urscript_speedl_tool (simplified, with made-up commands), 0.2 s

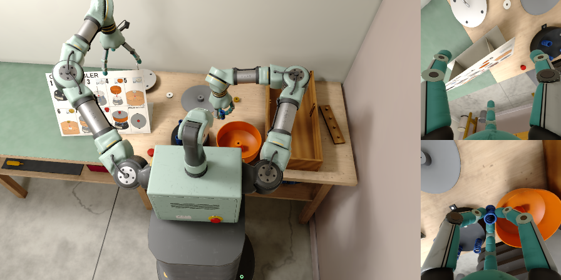R 33 1095 878, 9 99 10, 51 4 -86, 18, tips 0 -18 146, 14 8 147, -14 8 146. L -389 899 1001, 0 100 0, 100 0 -5, 142, tips 0 82 147, 71 -41 147, -71 -41 147. Base. Camera 1238, -1 83 56, 100 2 0

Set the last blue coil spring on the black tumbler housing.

right: speedl(in_tool([-0.204, -0.064, 0.004, 0.00, 0.00, 0.00]), a=5)
right: rq_move(249)
right: set_thumb([0.000, 0.000, 0.000])
right: set_index([0.000, 0.000, 0.000])
right: set_middle([0.000, 0.000, 0.000])
left: speedl(in_tool([0.000, -0.003, 0.001, 0.00, 0.00, 0.00]), a=5)
left: rq_move(0)
left: set_thumb([0.000, 0.000, 0.000])
left: set_index([0.000, 0.000, 0.000])
left: set_middle([0.000, 0.000, 0.000])
set_base([0.000, 0.000, 0.00])
